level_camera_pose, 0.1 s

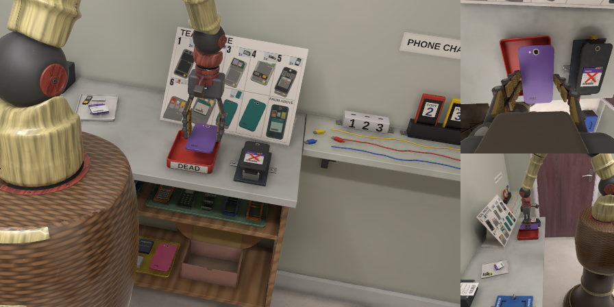R -7 744 1276, 1 100 0, 99 -1 -16, 75. Base. Camera 831, 5 53 84, 100 -9 0
R498686569501600500599499484075 B500500500

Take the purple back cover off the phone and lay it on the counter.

R484686571500600500599500484066
